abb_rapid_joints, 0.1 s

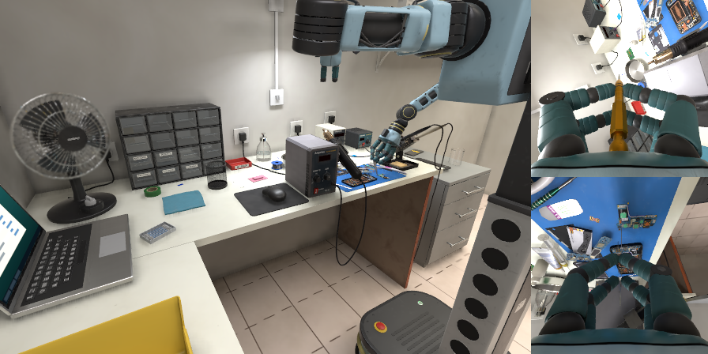R joints 75 40 -120 96 96 -23 -128, 426 -69 827, 7 54 -84, -99 12 0, 0, tips 19 -8 130, 19 7 131, -19 9 131, -19 -8 131. L joints 83 84 -71 135 -93 57 -164, 459 199 1170, 55 -42 -72, -57 44 -69, 4, tips 19 10 109, 19 -11 109, -19 -6 108, -19 6 108. Torso joints 785. Base. Camera -331 857 1214, 82 -42 -39, -46 -89 -2
T_ROB_R: MoveAbsJ [75.4,39.9,-119.9,95.7,95.7,-23.4,-127.7], vmax, fine, tool0;
T_ROB_R: g_MoveTo 0.0;
T_ROB_R: Set_thumb [18.5,-7.9,130.5];
T_ROB_R: Set_index [18.6,6.6,130.5];
T_ROB_R: Set_middle [-18.6,9.3,130.9];
T_ROB_R: Set_ring [-18.6,-8.1,131.0];
T_ROB_L: MoveAbsJ [83.1,84.4,-70.6,134.8,-93.1,56.7,-163.6], vmax, fine, tool0;
T_ROB_L: g_MoveTo 4.3;
T_ROB_L: Set_thumb [18.6,9.7,109.1];
T_ROB_L: Set_index [18.6,-10.8,109.1];
T_ROB_L: Set_middle [-18.6,-5.7,107.6];
T_ROB_L: Set_ring [-18.6,5.5,107.6];
Set_torso [784.8];
Set_base [0.0,0.0,0.0];

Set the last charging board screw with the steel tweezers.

T_ROB_R: MoveAbsJ [75.3,39.9,-119.8,95.7,95.8,-23.4,-127.8], vmax, fine, tool0;
T_ROB_R: Set_thumb [18.5,-6.9,130.2];
T_ROB_R: Set_index [18.6,5.6,130.5];
T_ROB_R: Set_middle [-18.6,6.9,130.1];
T_ROB_R: Set_ring [-18.6,-5.5,130.0];
T_ROB_L: g_MoveTo 0.0;
T_ROB_L: Set_thumb [18.6,4.5,105.9];
T_ROB_L: Set_index [20.6,-2.8,103.1];
T_ROB_L: Set_middle [-18.6,-0.1,103.3];
T_ROB_L: Set_ring [-18.6,0.3,103.5];
